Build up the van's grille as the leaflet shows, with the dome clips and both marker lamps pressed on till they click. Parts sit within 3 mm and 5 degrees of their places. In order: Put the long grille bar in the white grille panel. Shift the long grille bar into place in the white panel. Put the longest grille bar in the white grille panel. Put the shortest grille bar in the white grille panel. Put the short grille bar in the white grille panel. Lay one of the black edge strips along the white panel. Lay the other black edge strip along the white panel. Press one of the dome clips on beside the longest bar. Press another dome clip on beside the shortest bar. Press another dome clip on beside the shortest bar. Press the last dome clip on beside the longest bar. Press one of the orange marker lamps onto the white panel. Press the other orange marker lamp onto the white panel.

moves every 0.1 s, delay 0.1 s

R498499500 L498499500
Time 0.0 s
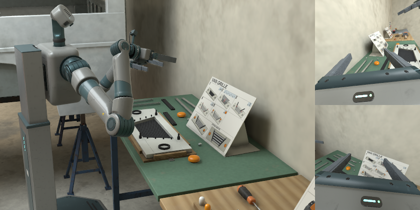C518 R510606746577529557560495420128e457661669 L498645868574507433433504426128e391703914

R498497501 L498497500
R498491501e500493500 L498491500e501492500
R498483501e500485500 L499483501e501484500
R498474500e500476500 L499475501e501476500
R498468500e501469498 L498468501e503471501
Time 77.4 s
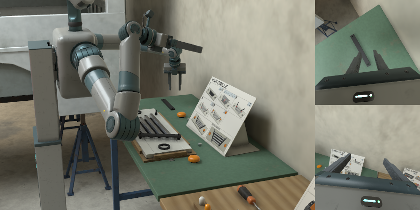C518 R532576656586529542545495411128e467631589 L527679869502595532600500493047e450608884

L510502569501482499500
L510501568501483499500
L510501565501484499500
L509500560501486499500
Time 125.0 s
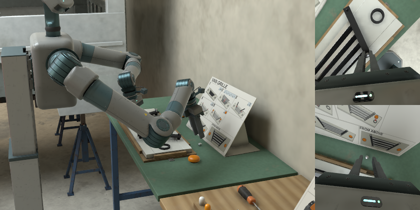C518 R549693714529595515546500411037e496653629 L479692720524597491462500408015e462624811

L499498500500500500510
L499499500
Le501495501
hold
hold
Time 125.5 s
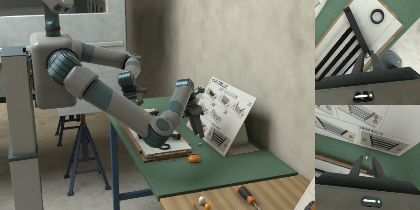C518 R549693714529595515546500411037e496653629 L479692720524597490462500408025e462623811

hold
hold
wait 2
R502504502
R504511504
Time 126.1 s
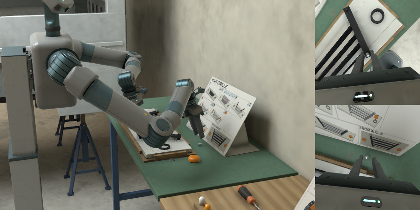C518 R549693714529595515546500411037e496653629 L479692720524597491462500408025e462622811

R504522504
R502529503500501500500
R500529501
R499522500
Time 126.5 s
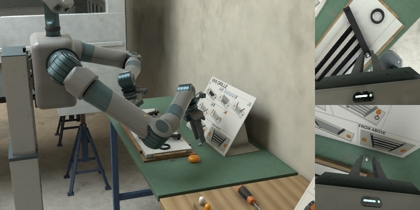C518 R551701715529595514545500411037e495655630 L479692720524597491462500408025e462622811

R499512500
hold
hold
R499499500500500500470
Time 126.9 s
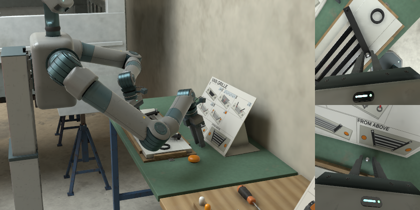C518 R551705715529595514545500411037e494657630 L479692720524597491462500408025e462622811

R499499500
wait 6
R499499501
hold
hold
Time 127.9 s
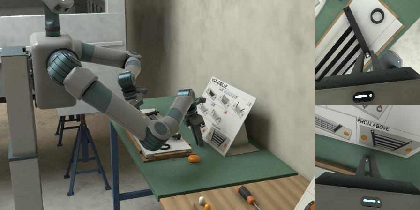C518 R551705715529595514545500411015e494657630 L479692720524597491462500408025e462622811

R499499501
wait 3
R498491500 L498492500
R498481500 L499485502500500500503
R497466500 L505478510500498499500
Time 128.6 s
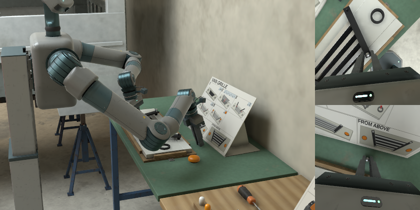C518 R551705715529595514545500411015e494657631 L479691720524597491462500408025e462622811

R494455500 L511476522500496499507
R486448501 L518481535500494499500
R474448502500499500500e514477497 L524488545500492499506
R456461502e513477491 L528496554500490499500
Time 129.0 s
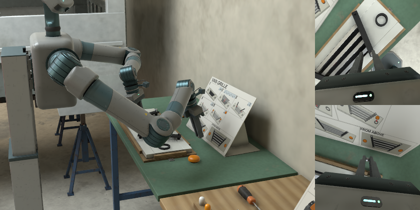C518 R549692715529595515545500411015e497652630 L482684726525596491465501406033e460617816

R443477502e511477486 L531500558499489499507
R440495501e505489489 L533502560499488499500
R447507501e501496492 L534502561500487498506
R464515501e498502495 L533504561500487498500
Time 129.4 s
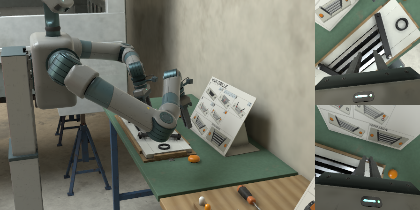C518 R533682716530594515546500411015e500646626 L492684744527596494476500403046e451614830

R481518500 L533504561500486498507
R492514500 L533505561500486498500
L533506562500486498507
L533506561500486498500e483497514
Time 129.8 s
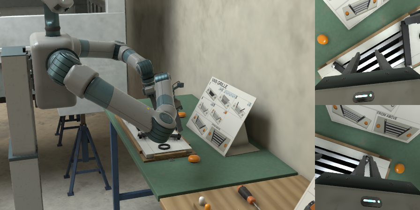C518 R525687716529595515546500411015e499647625 L504686765529596498492500400059e442613839

L533506562501486498506
L533505561501486498500
L533505561501486498500
L533505560500487498500
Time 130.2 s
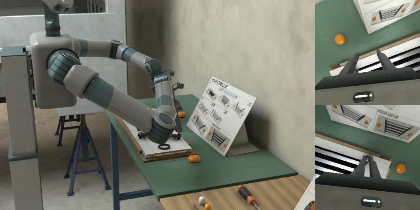C518 R525688717529595515546500411015e499647625 L516688785530595502508500400072e436612844

L532505560500488498500
L531505558501489498500
L528504553501490498503
L522503541501493498500
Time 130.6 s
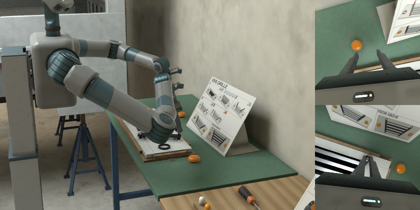C518 R525688717529595515546500411015e499647625 L527690806531595507522500403072e434613845

L515501528501495499500
L509500515
hold
hold
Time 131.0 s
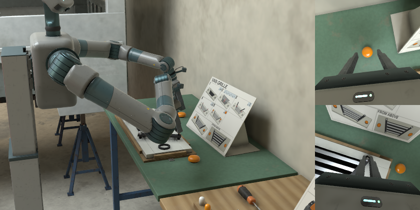C518 R525688717529595515546500411015e499647625 L533691817531595509529500404075e435613844

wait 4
R500499499
hold
hold
R500500498
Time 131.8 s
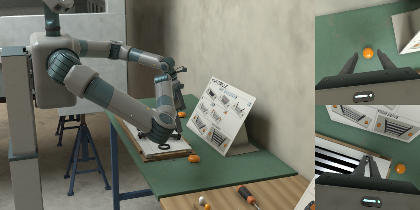C518 R525688717529595515546500411015e499647625 L534691817531595510529500404075e435613844

R500502498 L499498499
R500504499
R499504499
R499504499
R500502499 L499499499
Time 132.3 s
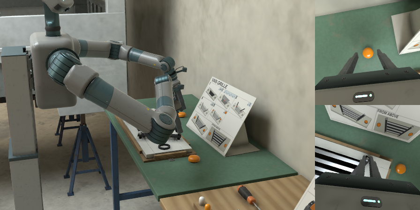C518 R525689716529595515546500411015e499647624 L534691817531595510529500404075e435613844

R500501500
R499500500
hold
R499500499
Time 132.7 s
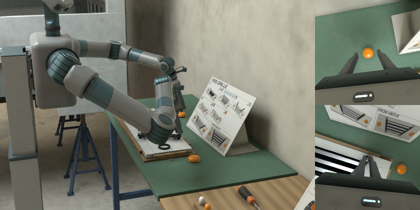C518 R525690716529595515546500411015e499648624 L534691817531595510529500404075e435613844

R499500498
R499500498
R500501498
R500502499
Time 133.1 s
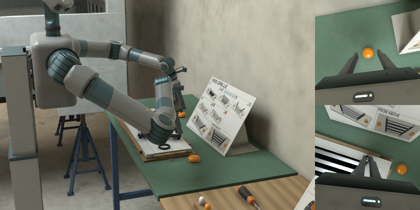C518 R525690716529595515546500411015e499648624 L534691817531595510529500404075e435613844

R500502499
hold
hold
hold
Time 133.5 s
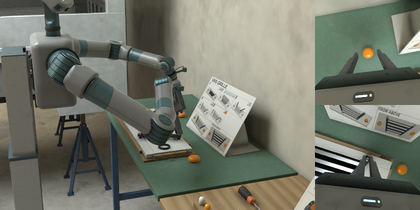C518 R525691716529595515546500411015e498648624 L534691817531595510529500404075e435613844

R499503499
R499506499
R499508499
R499508499
hold
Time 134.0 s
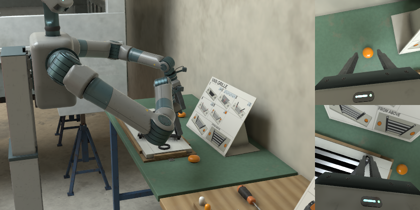C518 R525691716530594515546500411015e498649624 L534691817531595510529500404075e435613844

hold
R500503498
R500500498
R500498498
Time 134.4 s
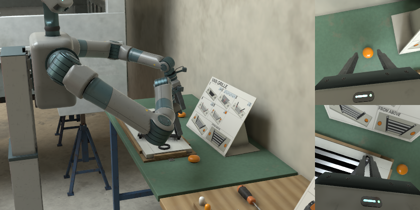C518 R525692717529594515546500411015e498649624 L534691817531595510529500404075e435613844

R500497498
hold
hold
hold
hold
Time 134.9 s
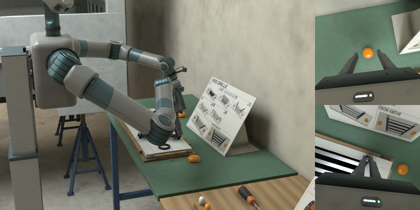C518 R525692717528595515546500411015e498649624 L534691817531595510529500404075e435613844

R500498498500500500510
R500499498
hold
R499500500
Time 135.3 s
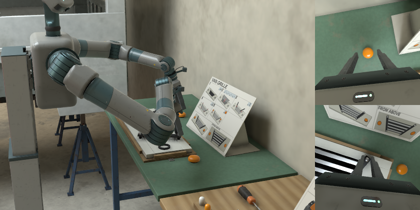C518 R525692716528595515546501411025e498648624 L534691817531595510529500404075e435613844

R499500500
hold
hold
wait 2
R499493499
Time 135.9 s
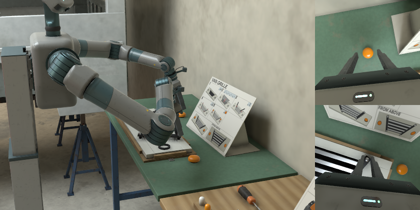C518 R525692716528595515546500411025e498649624 L534691817531595510529500404075e435613844

R499486498500500499503
R501478492500501499500
R504475483500502500512
R509481468500504500500
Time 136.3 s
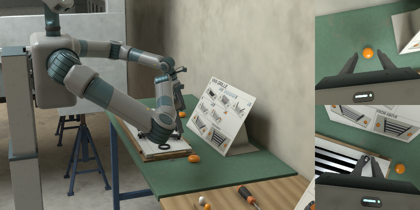C518 R525687715529594515545500411039e499647624 L534691817531595510529500404075e435613844

R513491454500505500513
R516502444500506500500
R516509440500507500514
R517512439500508500500
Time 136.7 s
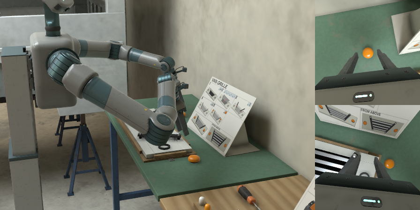C518 R530685701530595513540500408066e498644613 L534691817531595510529500404075e435613844

R517513440499508500500
R516512444500507500500
R514510450500505499500
R510508461500504499500
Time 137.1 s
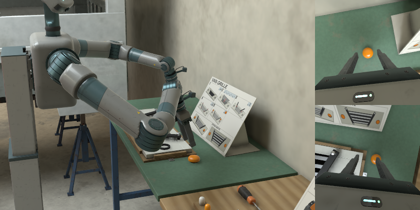C518 R535689681531595511532500405067e491642596 L534691817531595510529500404075e435613844

R507505472500503499503
R504503484
hold
R500499498499500500500
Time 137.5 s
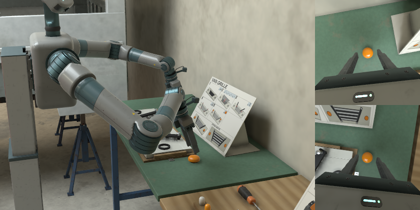C518 R538691672532594510529500404070e486640587 L534691817531595510529500404075e435613844

hold
hold
hold
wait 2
R502505502
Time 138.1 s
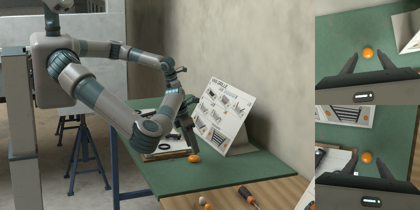C518 R538691672532594509529499404070e486640587 L534691817531595510529500404075e435613844

R504511503
R504522503
R502529502501500500500
R500528500
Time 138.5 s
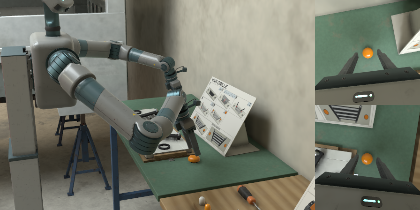C518 R539696673531595509529499404070e486641588 L534691817531595510529500404075e435613844

R499521500
R499512500500500500500
hold
R499501500
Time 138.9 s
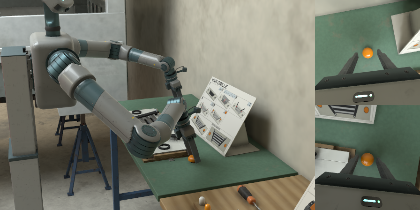C518 R540703673531595510529500404070e484645588 L534691817531595510529500404075e435613844

R499499500500500500470
hold
hold
hold
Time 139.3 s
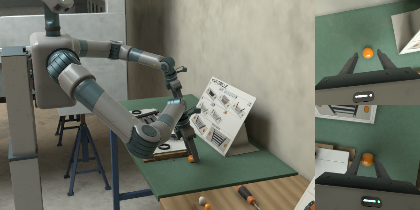C518 R539703673531595510529500404050e484645588 L534691817531595510529500404075e435613844

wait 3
R499492500
R499483500
R496469502500498500500
R491458505500497500500
R480455512500495500500
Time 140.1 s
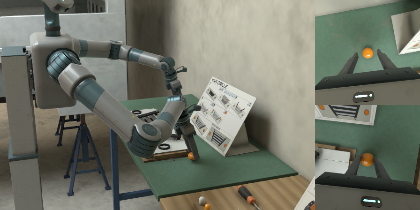C518 R539699673531595510530500405050e485643588 L534691817531595510529500404075e435613844

R468459519500494500500
R455472527500493500500e512497515
R447484532500493500500 Le502498499
R442494535500492501500
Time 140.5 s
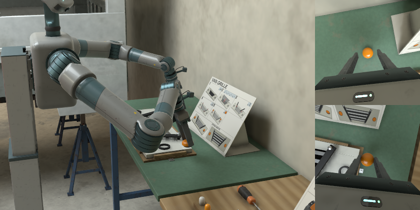C518 R531685678531594512536500407050e488640590 L534691817531595510529500404075e435613844

R444500534500493501500
R451508529500494501500
R462515522500495500500
R476519513
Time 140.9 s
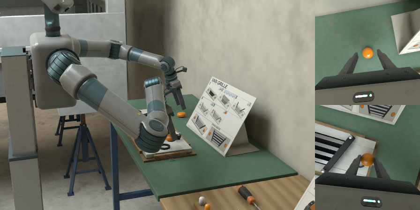C518 R513685690530594514543500410050e491645598 L534691817531595510529500404075e436612844

R488519506
R495513502
hold
hold
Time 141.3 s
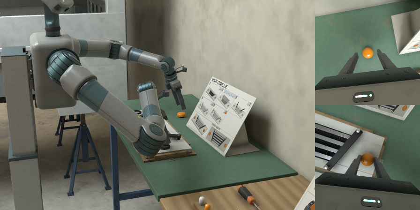C518 R507691693529594515546500411050e489649601 L534691817531595510529500404075e436612844

hold
hold
R499500500
R499502500500500501500
R498504500
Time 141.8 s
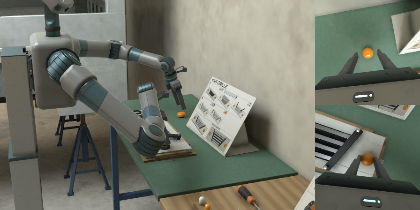C518 R507692693529594515546500411050e489650601 L534691817531595510529500404075e436612844

R498505499
R499505499
R499505499
R499504500
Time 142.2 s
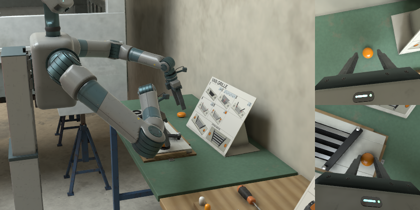C518 R507694693528595515546501411050e488650601 L534691817531595510529500404075e436612844

R499502500
hold
hold
R499503500
R499506500
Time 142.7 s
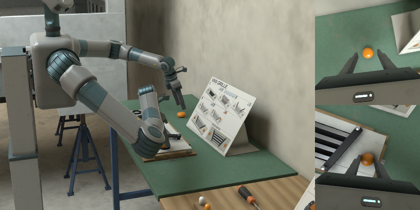C518 R507695693528595515546501411050e488651601 L534691817531595510529500404075e436612844

R499508500
R499510499
hold
R499509499
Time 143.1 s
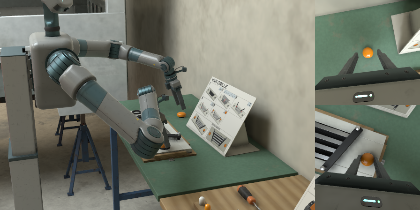C518 R507695693529594515546500411050e488651601 L534691817531595510529500404075e436612844

R499504500
R499499500
R499497500
hold
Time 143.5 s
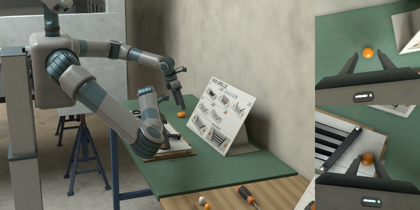C518 R507695693529595515546500411050e488651601 L534692817531595510529500404075e436613844

R499496500
hold
hold
hold
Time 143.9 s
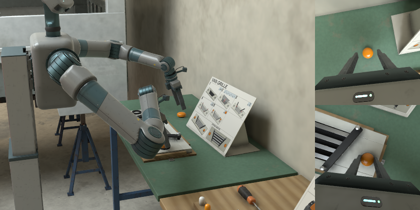C518 R507695693528595515546500411050e488651601 L534691817531595510529500404075e436612844

R499498500500500500511
R499499500
hold
hold
hold
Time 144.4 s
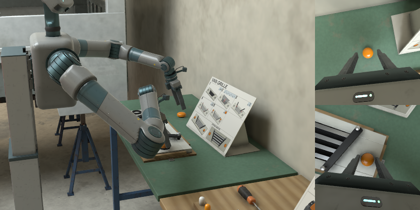C518 R507695693528595515545500411061e488651601 L534691817531595510529500404075e435612844

hold
hold
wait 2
L501504500
L503511501
